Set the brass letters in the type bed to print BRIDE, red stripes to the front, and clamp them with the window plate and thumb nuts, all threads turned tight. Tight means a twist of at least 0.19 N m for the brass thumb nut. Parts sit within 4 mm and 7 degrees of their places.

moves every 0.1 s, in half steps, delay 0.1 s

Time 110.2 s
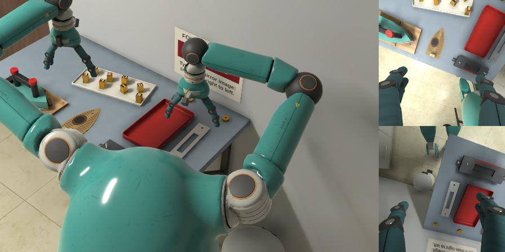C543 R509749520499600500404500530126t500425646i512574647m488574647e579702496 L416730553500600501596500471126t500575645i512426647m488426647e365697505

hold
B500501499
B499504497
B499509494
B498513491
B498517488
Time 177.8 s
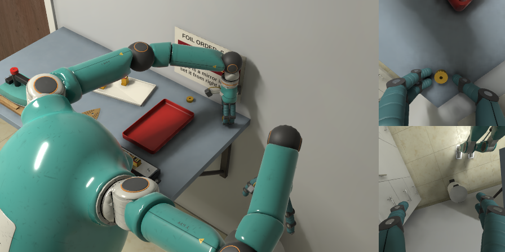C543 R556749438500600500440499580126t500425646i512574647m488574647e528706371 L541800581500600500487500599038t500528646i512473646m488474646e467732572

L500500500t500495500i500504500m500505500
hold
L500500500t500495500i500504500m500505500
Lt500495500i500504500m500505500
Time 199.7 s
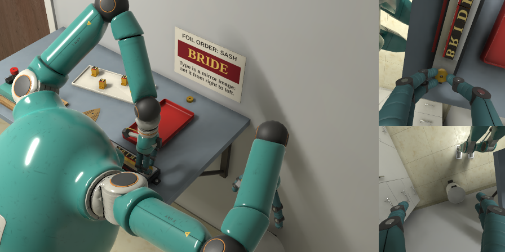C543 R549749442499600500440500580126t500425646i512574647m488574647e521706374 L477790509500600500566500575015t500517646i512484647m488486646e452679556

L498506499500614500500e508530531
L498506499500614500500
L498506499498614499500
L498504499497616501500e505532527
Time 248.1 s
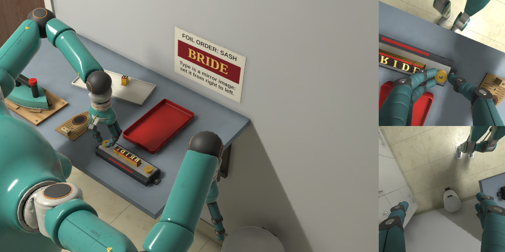C543 R513749432500600500440500580126t500425646i512574647m488574647e485706365 L440790536500600500401500513020t500520646i512483646m488482646e390714588

L500500500500384500500e499490497
L500502500500384500500
L500500500502382501500
L501500498501382503500e503490497
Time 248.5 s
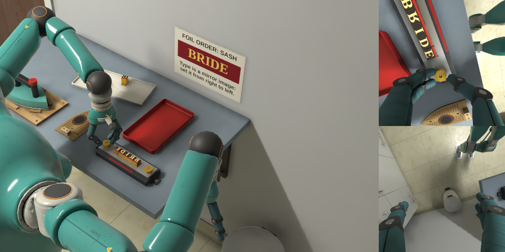C543 R513749432500600500440500580126t500425646i512574647m488574647e485706365 L440790536500600500426500433021t500520646i512481647m488481646e390713588

L503500499502382501500
L502500501502382501500
L500500500500384500500e498494499
L500500500500384500500
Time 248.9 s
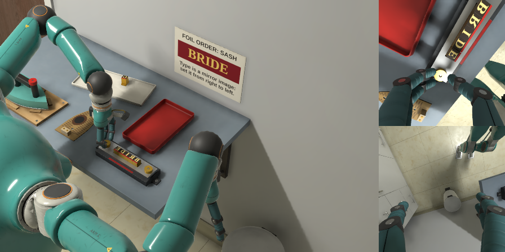C543 R513749432500600500440500580126t500425646i512574647m488574647e485706365 L440790536500600500505500400021t500520646i512481647m488481646e391711587

L500500500502384501500
L500500500501382503500e501486496
L502500501502382501500
L502500501502382501500
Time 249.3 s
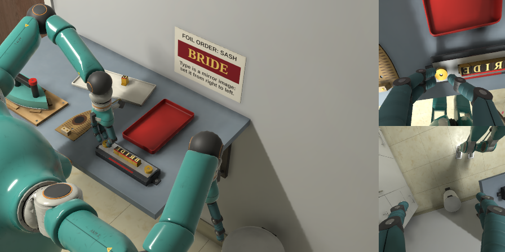C543 R513749432500600500440499580126t500425646i512574647m488574647e485706365 L441789536500600500586500449021t500520646i512481647m488481646e391709587

L499502502502384501500
L499500502502384501500e498492499
L500500500500382500500
L500500500500382500500e499488496
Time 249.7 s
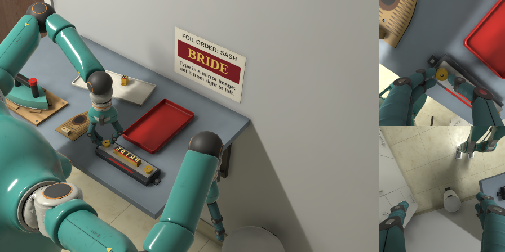C543 R513749432500600500440500580126t500425646i512574647m488574647e485706365 L440789537500600500597500523021t500520646i512481647m488481646e391708586

L499500502502384501500
L501500503502384501500
L500502500499384502500e501490496
L500500500499382502500
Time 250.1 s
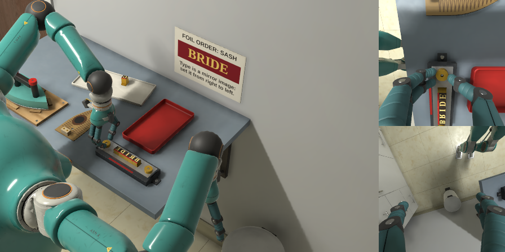C543 R513749432499600500440500580126t500425646i512574647m488574647e485706365 L440790537500600500535500594021t500520646i512481647m488481646e391705586

L500498500502384501500
L500502500502398501500
L498506499502416501500t500496500i500504500m500503500
L500506500500442500500t500495500i500506500m500504500e504494495
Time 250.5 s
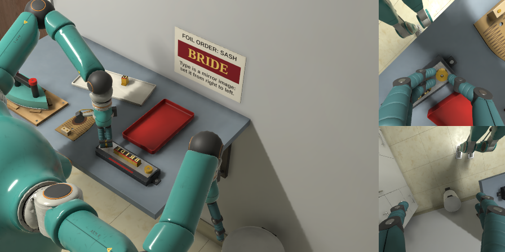C543 R513749432500600500440499580126t500425646i512574647m488574647e485706365 L440790537500600500467500594021t500519646i512481647m488481646e391704585

L501504498500470500500t500495500i500506500m500504500
Re500500500 L497506490499486502500t500501500i500506500m500505500e516454474
L496508492499488502500t500501499i500501499m500505500e527400438
L499506502500488500500t500495499i500502499m500500499e521404435
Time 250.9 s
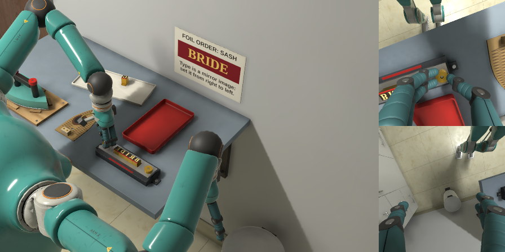C543 R513749433499600500440500580126t500425646i512574647m488574647e485706365 L440791536500600500446500584016t500519646i512487647m488486646e394693578

L500504506t500489497i500503498m500500499
Lm500501499
Li500504499m500504499
Lt500493498
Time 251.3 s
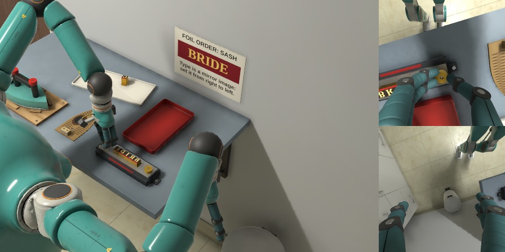C543 R513749432500600500440500580126t500425646i512574647m488574647e485706365 L440791537500600500443500582014t500517645i512486646m488484646e395687574

Lt500494498i500506498
hold
L501506503500508500500
L503506503500522500500
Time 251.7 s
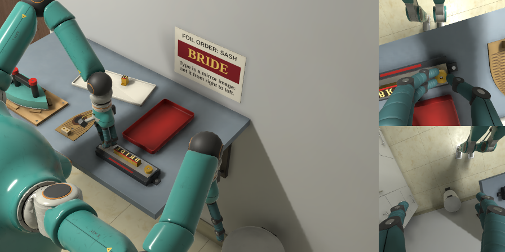C543 R513749432500600500440500580126t500425646i512574647m488574647e485706365 L440791537500600500443500582014t500517646i512487646m488484646e395687575

L503506503500544500500
L504506501498564499500e500508506
L504506501498586499500
L504506501498604499500
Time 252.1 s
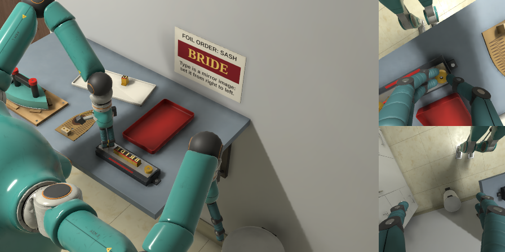C543 R513749432500600500440500580126t500425646i512574647m488574647e485706365 L440791537500600500477500597014t500517646i512487646m488485646e395689576

L504506501498614499500
L504506499498616499500e500518511
L503506499498616499500
L503506499498618499500
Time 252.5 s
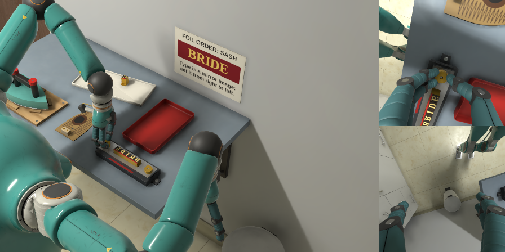C543 R513749432500600500440500580126t500425646i512574647m488574647e485706365 L440791537499600500556500583014t500517646i512487646m488485646e394693579

L501506498498618499500e501518509
L501506496498618499500
L501506496498616499500e502512505
L499506496498616499500
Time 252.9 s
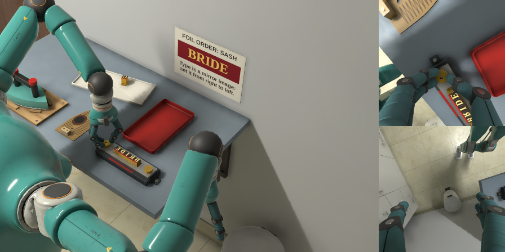C543 R513749432500600500440500580126t500425646i512574647m488574647e485706365 L441791537500600500599500512014t500517645i512487646m488485646e393696580

L499506496498618499500
L498506495497618501500e498516510
L497506497497616501500
L497506497497616501500e500514506
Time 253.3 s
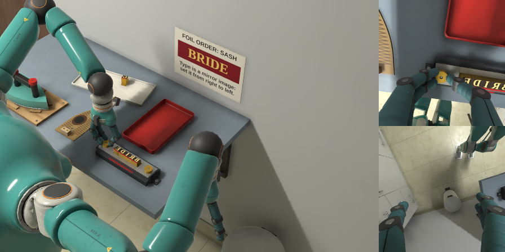C543 R514749432500600500440500580126t500425646i512574647m488574647e485706365 L441791537500600500566500425014t500517645i512487646m488485646e393699582

L495506496498618499500
L495506496498618499500e500512506
L494506498497616501500
L496506499497616501500i500505499m500506498e501512504
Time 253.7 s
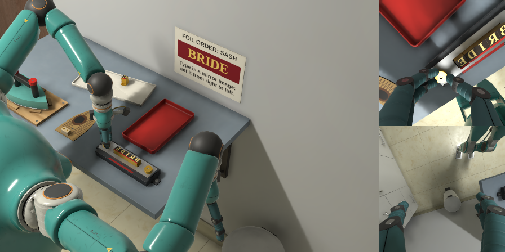C543 R513749432500600500440499580126t500425646i512574647m488574647e485706365 L441791536500600500497500400014t500516645i512486646m488484646e392701583

L496506499498616499500
L496506501500618500500e501512504
L496506501500618500500
L496506501497616501500e498512506
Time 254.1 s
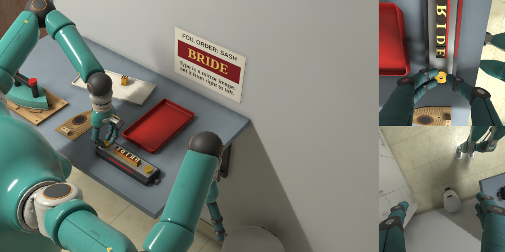C543 R513749432499600500440499580126t500425646i512574647m488574647e485706365 L440791536500600500422501437014t500516645i512486647m488485646e392703584

L496506501497616501500
L497506501500618500500e501508503
L497506501500618500500
L498506499498616499500
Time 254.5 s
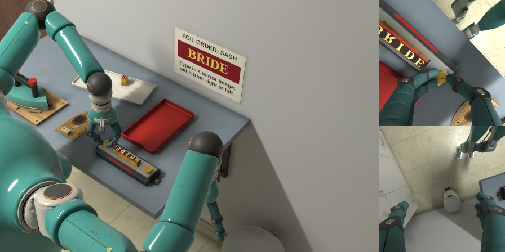C543 R513749432500600500440499580126t500425646i512574647m488574647e485706365 L440791536500600500402500517014t500516645i512487647m488485646e392705585

L500506500497590501500e501510503
L500506500499550502500
L499508497500522500500
L499510491499518502500e503554516
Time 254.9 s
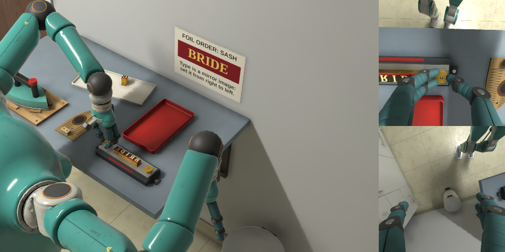C543 R513749432500600500440500580126t500425646i512574647m488574647e485706365 L440791536500600500424500565013t500517645i512488647m488485646e391706586

L500508489499518502500e500616530
L499506497498510499500i500501499m500503499e489642530
L497506503i500501499e485598518
Le492540505
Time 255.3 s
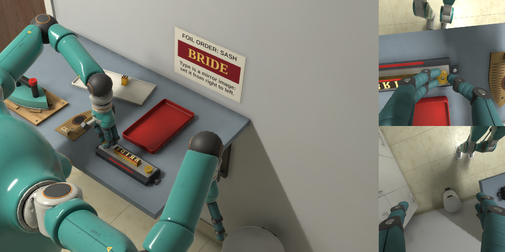C543 R513749432499600500440500580126t500425646i512574647m488574647e485706365 L440791537500600500429500571013t500517645i512489646m488486646e390728591

hold
hold
hold
hold
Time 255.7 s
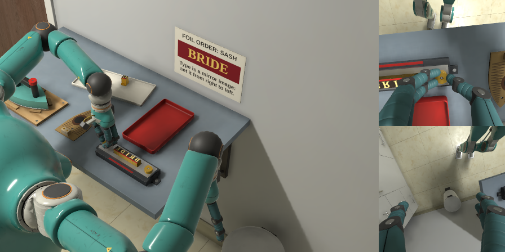C543 R513749432500600500440500580126t500425646i512574647m488574647e485706365 L440791537500600500429500571012t500517645i512489645m488485646e389729591

hold
L502504501500500500500t500496499m500502500
L504502501499496502500t500499500i500501500m500501500
L504500501499486502500t500501500i500499500m500499500
L504500501500474500500t500503500i500497500m500497500
L501500503500452500500
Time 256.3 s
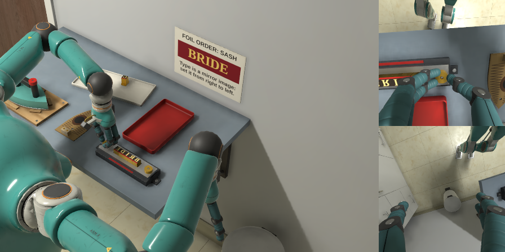C543 R513749432500600500440500580126t500425646i512574647m488574647e485706365 L440791537499600500424500565015t500519646i512489645m488485646e390729591

L500498500500430500500i500497500m500499500
L500498500500408500500
L500500500502392501500i500496500
L500502500501386503500i500496501m500499501e503494499
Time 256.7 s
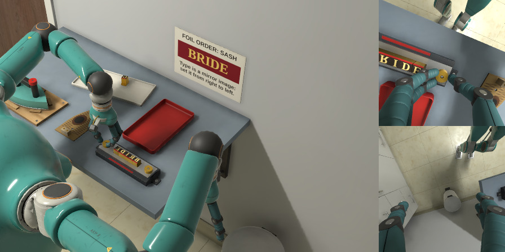C543 R513749432500600500440499580126t500425646i512574647m488574647e485706365 L440790537500600500401500512019t500520646i512486645m488483646e390729591

L501500498501384503500i500496501
L501500498502384501500
L500500500502384501500m500499500
L500500500502384501500
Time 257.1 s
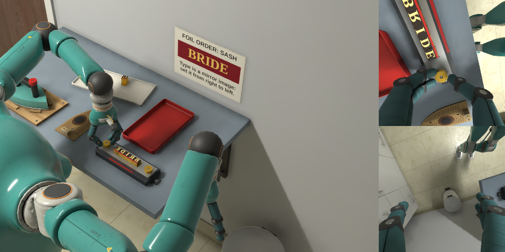C543 R513749432500600500440499580126t500425646i512574647m488574647e485706365 L440790536500600500426500432021t500520646i512482646m488482647e390728591

L500500500502384501500e500494500
L501502498500384500500
L501500498500384500500
L502500501501384503500
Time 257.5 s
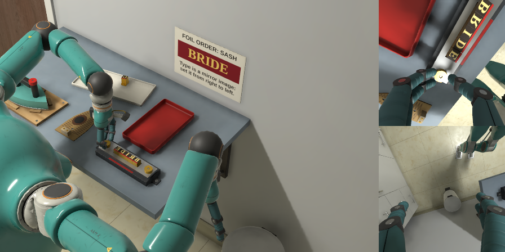C543 R513749432500600500440499580126t500425646i512574647m488574647e485706365 L441791536500600500515500401022t500520646i512482646m488481647e390728591

L502500501501384503500e503494499
L502500501502384501500
L500500500502384501500
L499500502502384501500
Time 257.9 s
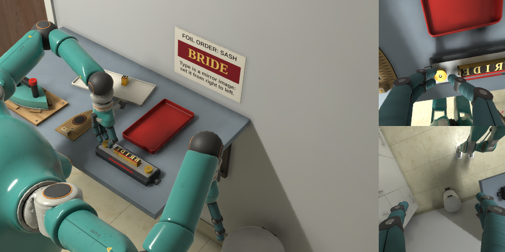C543 R513749432500600500440499580126t500425646i512574647m488574647e485706365 L441790536500600500579500439022t500520646i512482646m488481647e390727590

L499500502501384503500e500494500
L500500500501384503500
L500500500502382501500
L500500500502384501500
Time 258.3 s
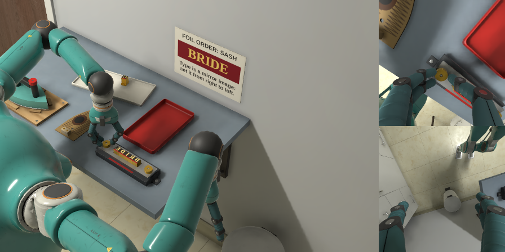C543 R513749432499600500440499580126t500425646i512574647m488574647e485706365 L441790537499600500598501521022t500520646i512482646m488481647e390727590

L499500502502384501500
L500502500502384501500e500494500
L500502500500384500500
L500500500500384500500
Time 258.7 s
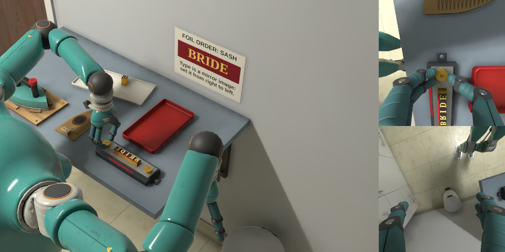C543 R513749432500600500440499580126t500425646i512574647m488574647e485706365 L441791537500600500546500589022t500520646i512482646m488481647e390726590

L500500500501386503500
L500502500501400503500e503494499
L500504500500418500500t500495500i500503500m500504500
L498504499500448500500t500499500i500504500m500505500
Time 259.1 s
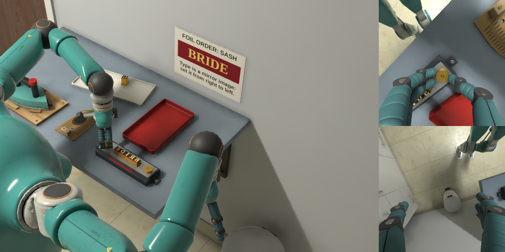C543 R514749432500600500440500580126t500425646i512574647m488574647e485706365 L441791537500600500470500595022t500521646i512482646m488481647e390725590

L498504499500476500500i500504500m500505500
L499504497500488500500i500504500m500505500
L500508487499494502500i500504500m500505500e514458490
L500510483499496504500t500495498i500501499m500501499e525396473
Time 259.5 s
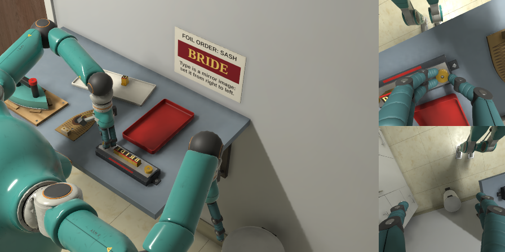C543 R513749432499600500440500580126t500425646i512574647m488574647e485706365 L441791536500600500452500587018t500521646i512486646m488486647e391722590

L499506496499492502500t500489497i500502499m500502499e520364458
L500500511501488498500t500484495i500504498m500502498e506384462
Lm500504498e502442477
Lt500489496m500506497
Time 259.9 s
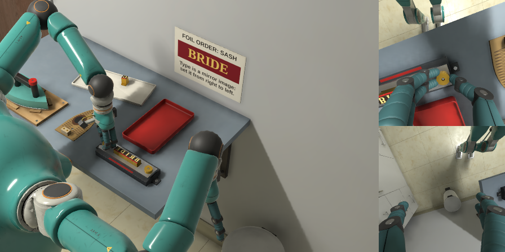C543 R513749432499600500440500580126t500425646i512574647m488574647e485706365 L440792536499600500446500584017t500520646i512487646m488485647e393700583

Li500505498m500508497
Lt500490497
Lm500508498
hold
Le503494497
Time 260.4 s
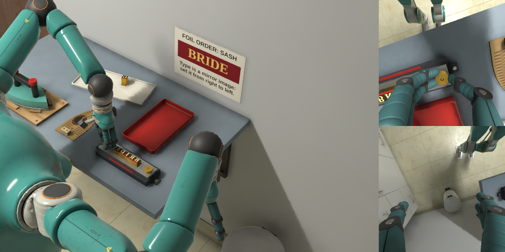C543 R513749432500600500440500580126t500425646i512574647m488574647e485706365 L440792536499600500446500584017t500520646i512487646m488485647e393700583

Re500500500 Le503482491
Le505474485
L503500503500502500500e507470481
L503500503500514500500
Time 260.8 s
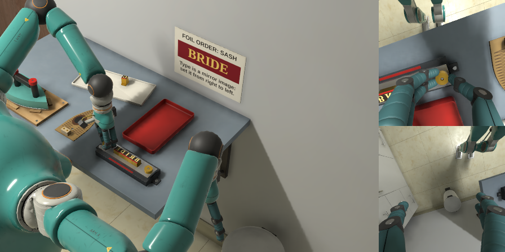C543 R513749432499600500440499580126t500425646i512574647m488574647e485706365 L440792536499600500447500585017t500520646i512487646m488485647e394695580

L503500503501530498500
L504500501501552498500
L504500501500572500500
L504500501498592499500e498510506
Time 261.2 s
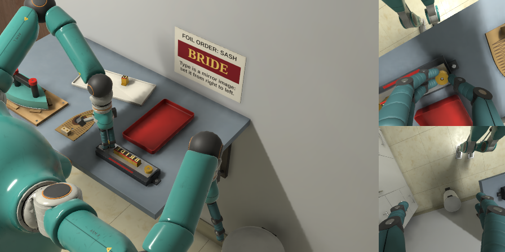C543 R513749432500600500440500580126t500425646i512574647m488574647e485706365 L440792537499600500480500598017t500520646i512487646m488485647e394696580

L504500501498606499500
L504500501499612497500
L504500499499612497500e498510506
L504500499498612499500
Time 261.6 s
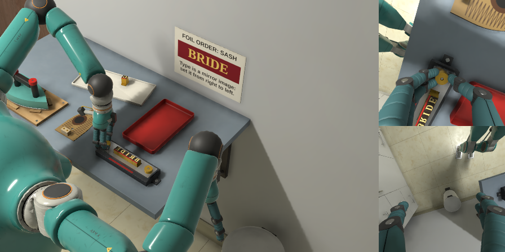C543 R513749432500600500440500580126t500425646i512574647m488574647e485706365 L440792537500600500547500588017t500519646i512486646m488485647e393698582

L505500498498614499500
L505500498498614499500e501510504
L503502497498614499500
L504502495498614499500e503510503
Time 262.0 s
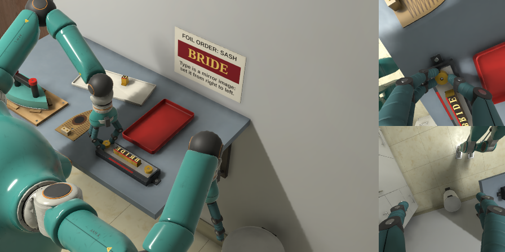C543 R513749432500600500440500580126t500425646i512574647m488574647e485706365 L440792537499600500597501525017t500519646i512486646m488485647e393701583

L501500496498614499500
L501500496498614499500t500492497i500508497e498508506
L499502496498614499500
L499502496498614499500e498508506
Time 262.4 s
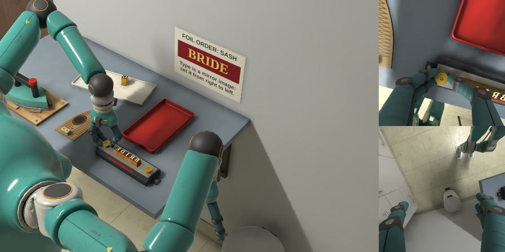C543 R513749432499600500440500580126t500425646i512574647m488574647e485706365 L441792537500600500583500445017t500519646i512486646m488484647e393703584

L499500496498612499500
L498500495498614499500e499508504
L497502497498614499500
L497502497498614499500e499506502
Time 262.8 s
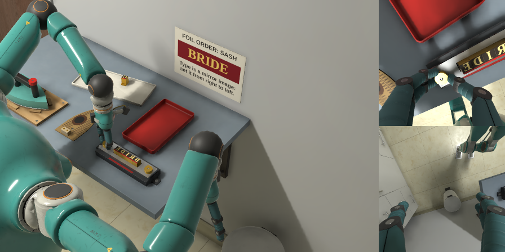C543 R513749432500600500440499580126t500425646i512574647m488574647e485707365 L440792537500600500505500400017t500519646i512486646m488484647e392705585

L499500497498614499500i500506498
L502500501500496500500
Li500512496m500505498
hold
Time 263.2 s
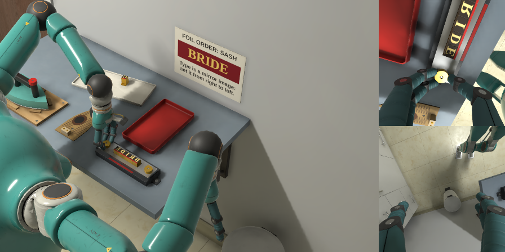C543 R514749432500600500440499580126t500425646i512574647m488574647e485707365 L440792537499600500487500401017t500519645i512484646m488487647e392706585

hold
hold
L503492497t500492498i500509497
L505484498t500497499i500504499m500502499
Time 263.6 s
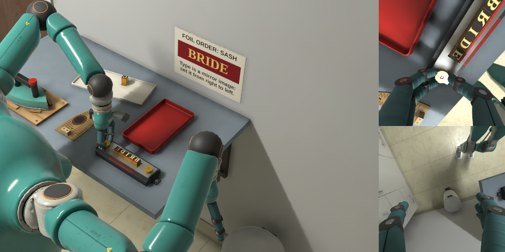C543 R513749432500600500440500580126t500425646i512574647m488574647e485707365 L440792537499600500487500401017t500519646i512484646m488487647e392706585

L505484498499500497500t500501500i500500499m500499500
Lt500502500i500498500m500499500
Lt500502500
Lt500496500i500503501m500504500
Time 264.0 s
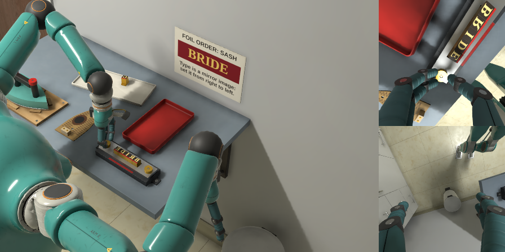C543 R513749432500600500440499580126t500425646i512574647m488574647e485707365 L441790536500600500487500401019t500520646i512483646m488486646e391705585

Lm500505500
Lt500495500i500505500m500502500
Lt500495500i500505500m500500499
Lt500495500i500505500
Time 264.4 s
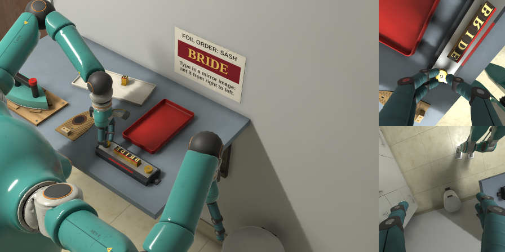C543 R513749432500600500440500580126t500425646i512574647m488574647e485707365 L441790537500600500487500401010t500514645i512488647m488487647e391705585

Lt500495500i500501500
Lt500495500i500500499
Lt500495500
Lt500499500i500502499
Lt500497498i500505498m500503499
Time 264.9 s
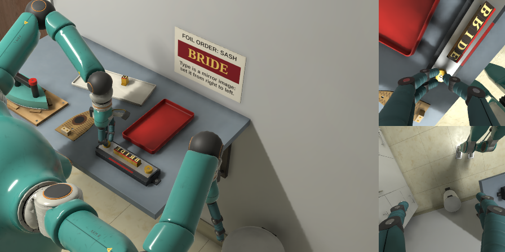C543 R513749432500600500440499580126t500425646i512574647m488574647e485707365 L441790537500600500487500401006t500510645i512488647m488486646e391705585

Lt500494496i500508497m500506498
Lt500492496i500510497m500507498
Li500509497
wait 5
L500504500t500484492i500514494m500511495
L500508500500502500500t500476486i500521490m500518491
L500510500500504500500t500473484i500524489m500521490
L500512500499506502500
